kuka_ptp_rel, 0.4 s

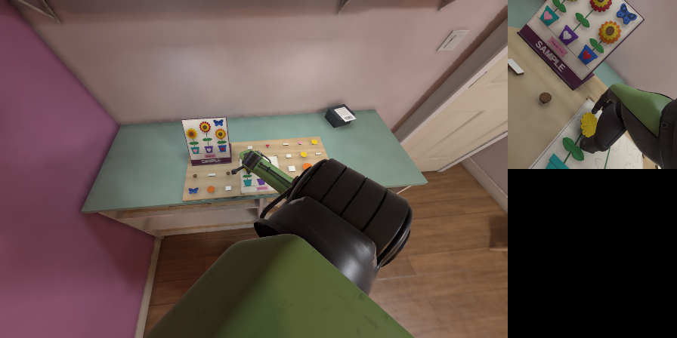R joints -5 25 95 -60 37, 455 -369 30, -1 -7 -100, 88 -48 2, 35, tips 15 12 125, 15 81 126, 6 44 69, -10 41 61. Torso joints 814. Base. Head -46 57. Camera 98 -51 756, 37 -39 -84, -72 -69 0

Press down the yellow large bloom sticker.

PTP_REL {A1 -1.50, A2 0.69, A3 3.59, A4 -1.71, A5 0.48}
GRIP(41.8)
SET_thumb({thumb_x 0.0, thumb_y -3.3, thumb_z 0.0})
SET_index({index_x -0.1, index_y 2.8, index_z 0.0})
SET_middle({middle_x 0.0, middle_y 0.0, middle_z 5.0})
SET_ring({ring_x 0.0, ring_y 0.0, ring_z 3.6})
